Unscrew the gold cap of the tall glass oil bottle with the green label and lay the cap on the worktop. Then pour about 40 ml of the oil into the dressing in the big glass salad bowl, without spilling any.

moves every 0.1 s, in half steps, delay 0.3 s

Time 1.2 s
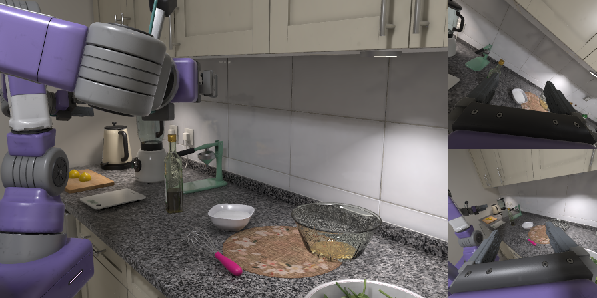C511 R483510406511512599599500489094e404492364 L406532575580513559558460429094e389479489

hold
L501504504501502501500
L505514511503504503500
L509528527503506506500
L513544543504510510500
L517558556507514513500
L519570564509516516500
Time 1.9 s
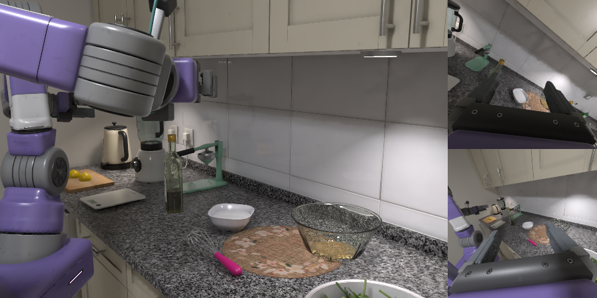C511 R483510406511512599599500489094e404492364 L407535578581514557557462427094e389479495

L522576567509518519500
L522576570509518519500
L521576569508518517500
L521576569508518517500
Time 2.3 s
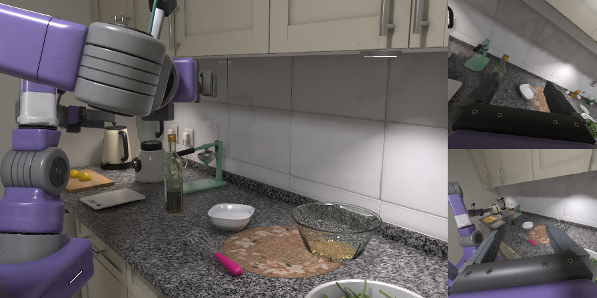C511 R483510406511512599599500489094e404492364 L411549591585520548552473419094e393485519

L521576569509518519500
L521576569511518517500
L519576570509516516500
L519576570508516517500
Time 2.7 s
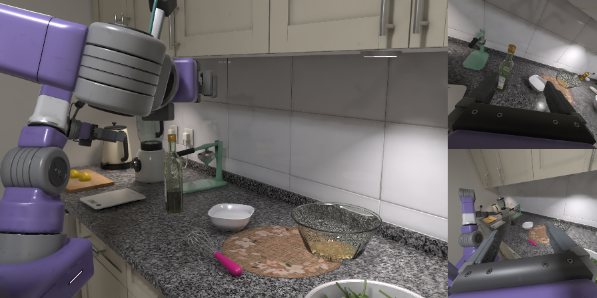C511 R483510406511512599599500489094e404492364 L415565605588529537542485411094e399499540

L523574566508516517500
L532572560508514514500
L539564551507508510500
L543554537504504507500
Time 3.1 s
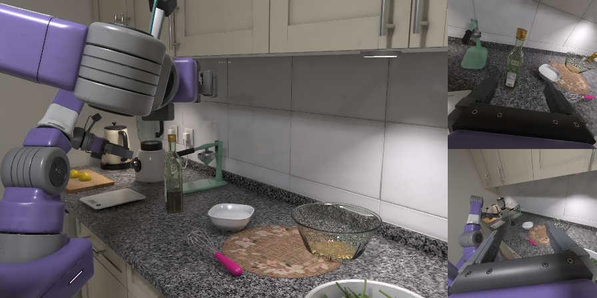C511 R483510406511512599599500489094e404492364 L420581620589538527531495405094e402515554

L540538522
L531524512501500501500
L517512506
L506506503
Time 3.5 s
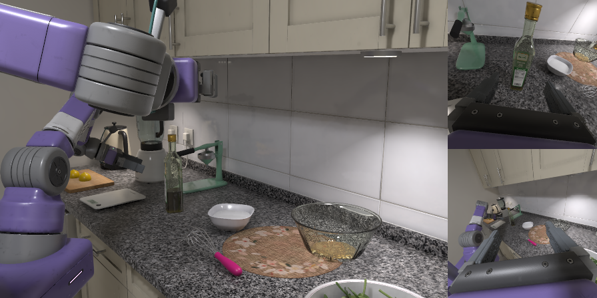C511 R483510406511512599599500489094e404492364 L429593628588542523526499403094e405526559

hold
hold
L501500499
L510504502
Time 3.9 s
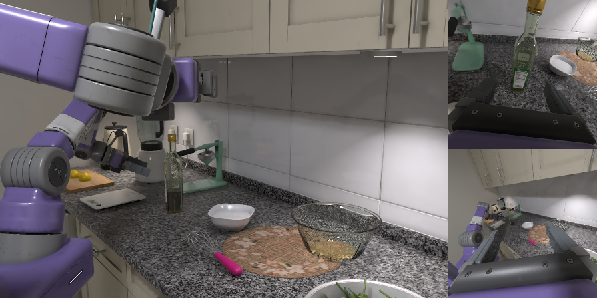C511 R483510406511512599599500489094e404492364 L431595629588542524526500403094e406527560

L520510506
L538520511
L553526516
L563530517
L565532519
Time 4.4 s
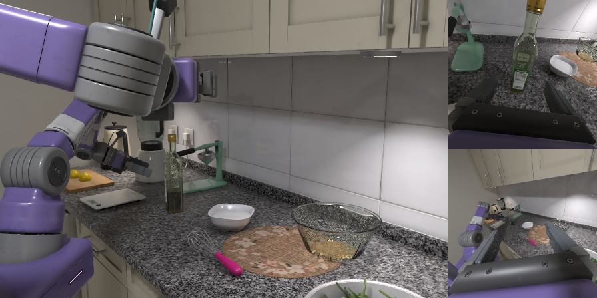C511 R483510406511512599599500489094e404492364 L434597630588542524526500403094e407529560

L565532519
L562530516500500500490
L553526513
L544520511
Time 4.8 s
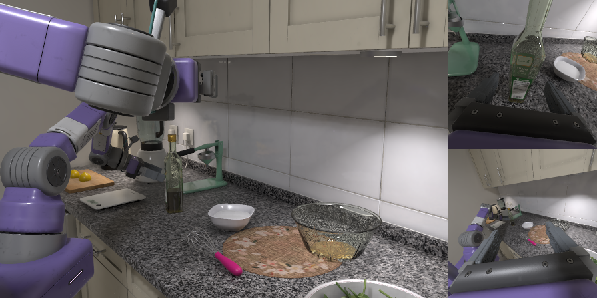C511 R483510406511512599599500489094e404492364 L447603634588542524526500403094e412535562

L528514509
L515508505
hold
hold
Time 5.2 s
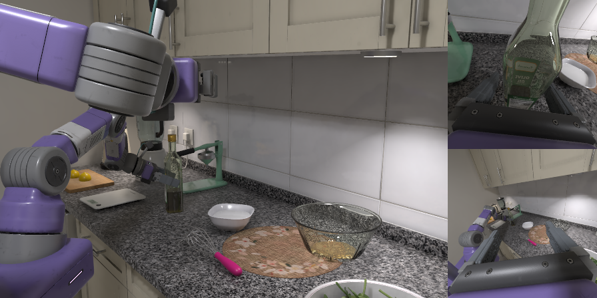C511 R483510406511512599599500489094e404492364 L458608636588542523526500403090e415540562

L500500500500500500460
L500500500500500500460
L500502500500500500460
L500502500500500500490
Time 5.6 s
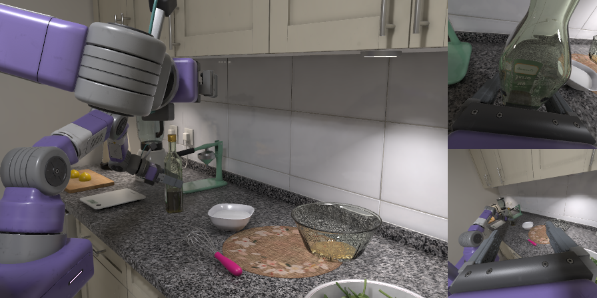C511 R483510406511512599599500489094e404492364 L459609637588542523526500403077e415541562

L500502500501500501490
L500502500501500501490
hold
hold
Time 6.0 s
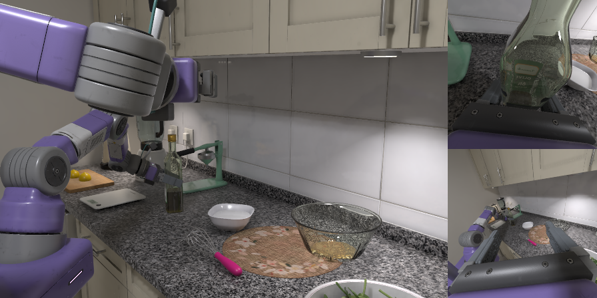C511 R483510406511512599599500489094e404492364 L459609637588542523526500403066e415541562

hold
hold
R498502513499500501470 L499490501
R495506527497500503500 L499476501
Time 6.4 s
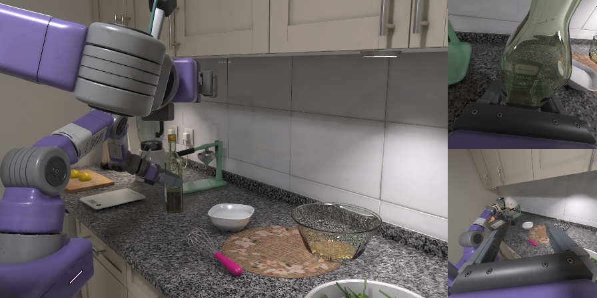C511 R483510406511512599599500489094e404492364 L459609637588542524526500403066e415541562

R490512551494502505500 L500448500
R485516569490502507500 L502426496
R480520587487502510500 L499416487506502500500
R480524598486502511500 L496424476511504500500
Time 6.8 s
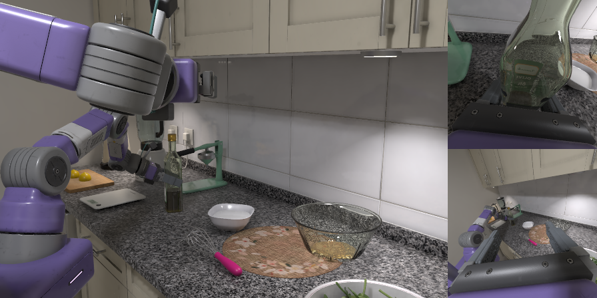C511 R482510410511513598599501489088e402490366 L459606637587543524526500403066e415537561

R480526604486502511500 L494444459520506503500
R480526604486502511500 L495462445525508506500
R478526603484504512500 L494476432530510505500
R477524604484504512500 L495484425532512505500e503446462
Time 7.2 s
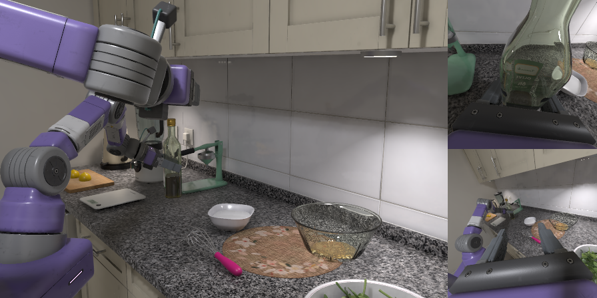C511 R478515429511523597599507487064e398487371 L458591633587542525525506403066e415523555

R477524604486502511500 L498490422532512505500
R478524605487502512500 L499492424532512505500
R480526604486504511500 L502498424534512504500
R477524604486504511500 L504502422534512504500
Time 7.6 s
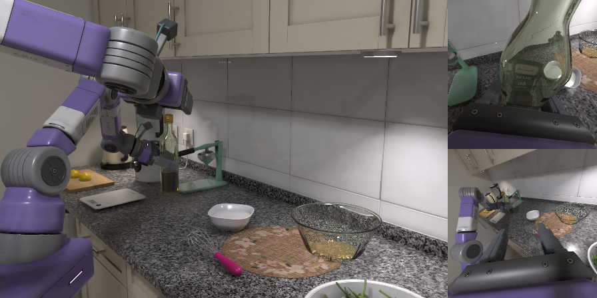C511 R473520452510535593598514484064e398485375 L457586619587540528517529406066e415510547

R477524604486502511500 L507504420534512504500
R480524604486502511500 L508506421532512502500
R481524603486504511500 L508508427530512502500
R480524604487504512500 L506508437525510501500
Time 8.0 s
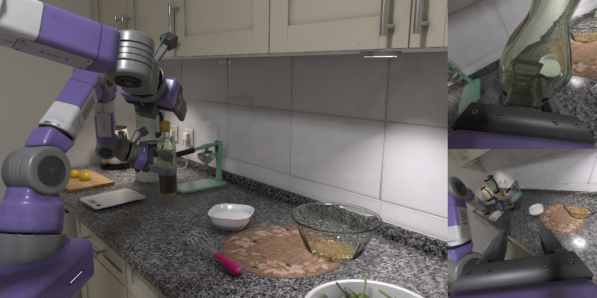C511 R468526474509545589596520480064e404485382 L458586603588536531509551415066e414503541

R478524605487504512500 L504504455520506501500
R478524605486502511500 L504502472511504500500
R477524604486502511500 L503498486
R478524603486504511500
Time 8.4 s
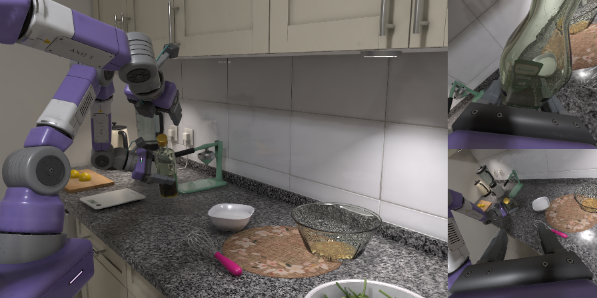C511 R464531497506555583594526476064e412486395 L459588588590531531502568427066e414502539

R478524603486504511500
R478526603486502511500
R480532596490502510500 L500498500503500500500
R486538587493502507500
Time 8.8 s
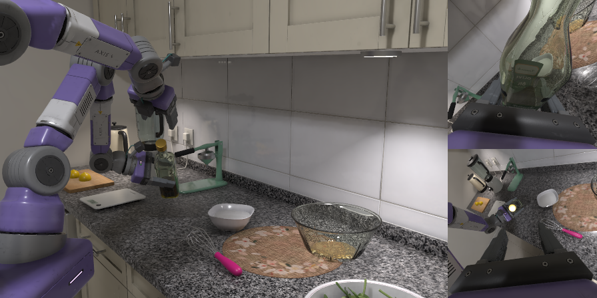C511 R459536519502564577591530472064e416489416 L460588585590530531501570429066e414502539

R491540572496502504500 L499498499
R494538555497502503500
R498530535
R501520521
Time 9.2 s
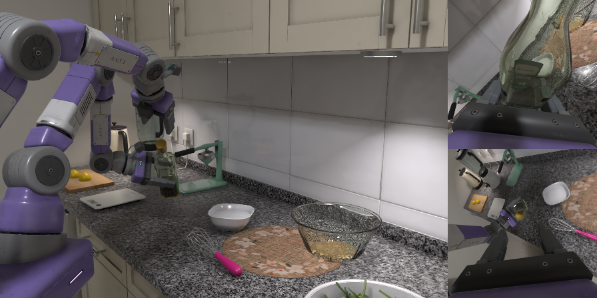C511 R456544539499570571588534468064e418497435 L460589585590530531501571429066e414502539

R501508510
hold
hold
hold
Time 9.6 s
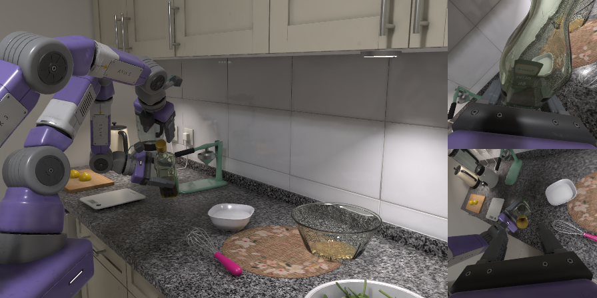C511 R455550546499571570588534467064e418501440 L460589585590530531501571429066e414502539

R500500497
hold
R498506504
R497516514
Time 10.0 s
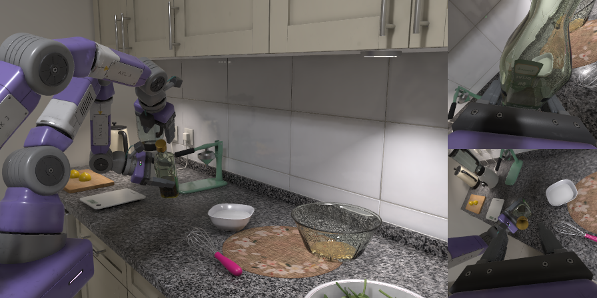C511 R455550547499571571588534467064e418500440 L460589585590530531501571429066e414502539

R496530525
R496538531500500500482
R496536534
R498532530
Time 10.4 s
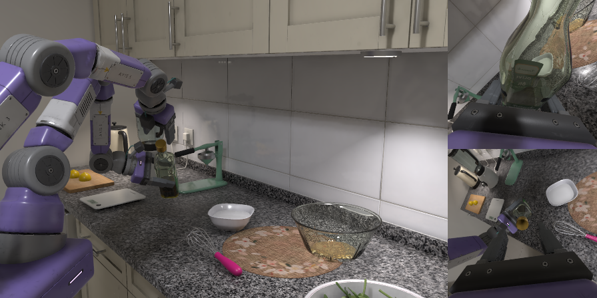C511 R455552548499571571588534467064e419503443 L460589585590530531501571429066e414502539

R498522521
R498514513
R500504506
hold
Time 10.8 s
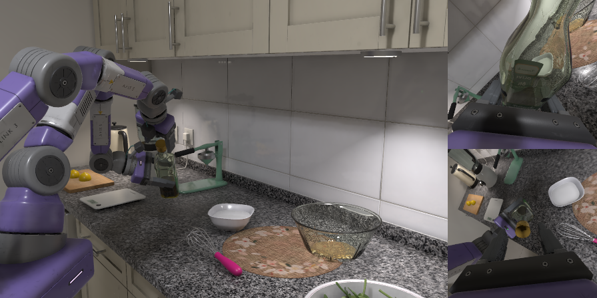C511 R454559555499571570588534467057e420508449 L460589585590530531501571429066e414502539

hold
R499500499500500500460
R499500499500500500460
R499500499500500500468
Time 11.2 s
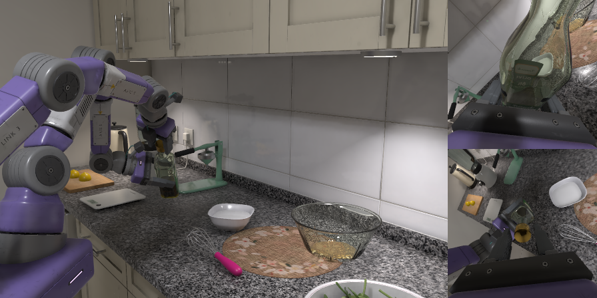C511 R454560556499571571588534467046e420509449 L460589585590530531501571429066e414502539

hold
hold
hold
hold
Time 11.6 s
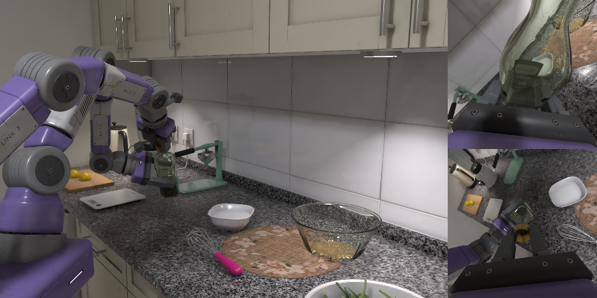C511 R454561556499571571588534467031e420508449 L460589585590530531501571429066e414502539

hold
R500500500501480480500
R500500500500458459500
R499500499501436436500 L500500497500504503500
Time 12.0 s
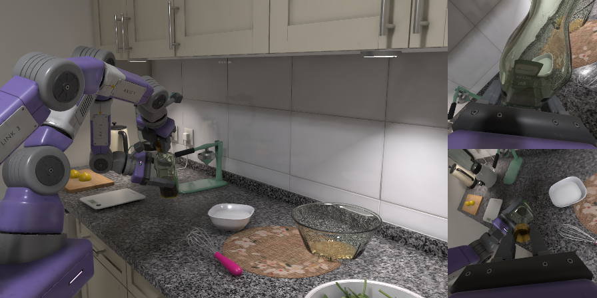C511 R454561556499571571588534467031e420508449 L460589585590530531501571429066e414502539

R499500499501422422500
R499498499501416419500
R499498499501418419500
R499500499501418419500
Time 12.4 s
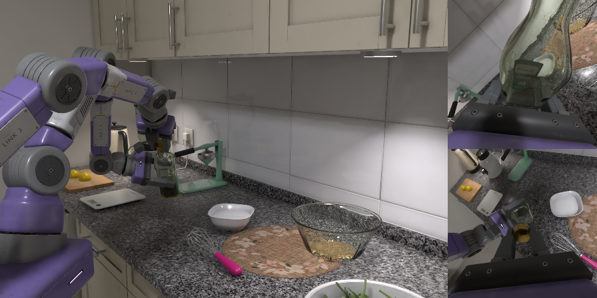C511 R454561556499571571600503498031e422509448 L460589585590529532502571429066e414502539

R497500500500418421500e527514488
R497500500501418422500
R499500499501418422500 L503498500501498501500
R497500497500418421500 L501498499
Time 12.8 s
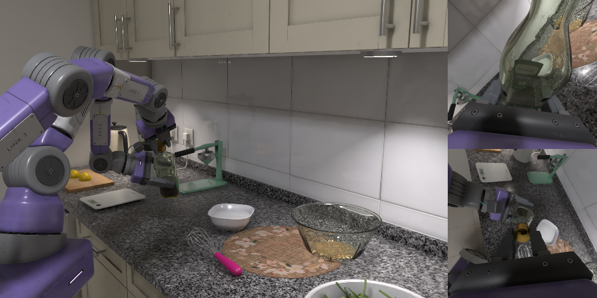C511 R454560556500571571569448551031e427511445 L460589585590530530500571429066e414502540

R496500498498418422500
R496502498498418422500
R496502498500418421500
R497502497498418419500 L501496501
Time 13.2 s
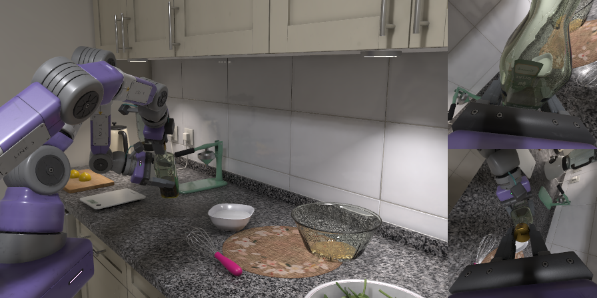C511 R454560556500570571492429570031e431513443 L460589585591530530500571429066e414502540

R497502497497418421500
R497504497497418421500
R497504497498418419500
R499504496498420419500
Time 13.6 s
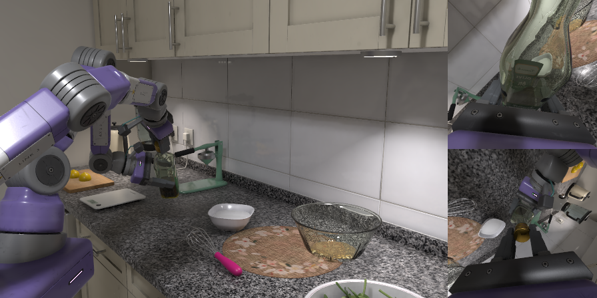C511 R454560556499570571421456542031e435517442 L460589585591530530500571429066e414502540

R499504496498420419500
R500504497498420419500
R500504497498420419500
R500504497498420419500
